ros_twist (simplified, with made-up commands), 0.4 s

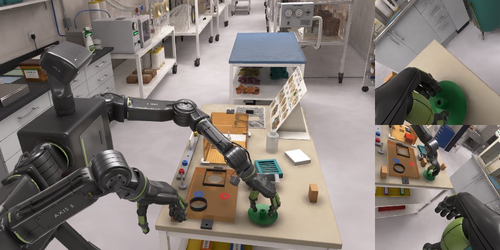R 409 -310 1113, 0 0 -100, 64 76 0, 63, tips 15 8 125, 21 86 126, 4 86 126, -13 86 122, -28 88 109. L 663 73 851, 0 0 -100, -99 14 0, 37, tips 15 -20 124, 21 -73 125, 4 -73 125, -12 -74 122, -27 -75 109. Base. Camera 620 -908 1665, -19 88 -44, 98 19 -5

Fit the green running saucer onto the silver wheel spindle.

right_twist: {linear: {x: 0.000, y: 0.000, z: 0.000}, angular: {x: 0.00, y: 0.00, z: 0.00}}
right_gripper: {position: 0.063}
right_thumb: {thumb_x: 0.000, thumb_y: 0.000, thumb_z: 0.000}
right_index: {index_x: 0.000, index_y: 0.000, index_z: 0.000}
right_middle: {middle_x: 0.000, middle_y: 0.000, middle_z: 0.000}
right_ring: {ring_x: 0.000, ring_y: 0.000, ring_z: 0.000}
right_little: {little_x: 0.000, little_y: 0.000, little_z: 0.000}
left_twist: {linear: {x: 0.002, y: 0.000, z: -0.010}, angular: {x: 0.00, y: 0.00, z: 0.00}}
left_gripper: {position: 0.034}
left_thumb: {thumb_x: 0.000, thumb_y: -0.016, thumb_z: 0.000}
left_index: {index_x: 0.000, index_y: 0.017, index_z: 0.000}
left_middle: {middle_x: 0.000, middle_y: 0.013, middle_z: 0.000}
left_ring: {ring_x: 0.000, ring_y: 0.016, ring_z: 0.000}
left_little: {little_x: 0.000, little_y: 0.015, little_z: 0.000}
cmd_vel: {linear: {x: 0.000, y: 0.000}, angular: {z: 0.000}}
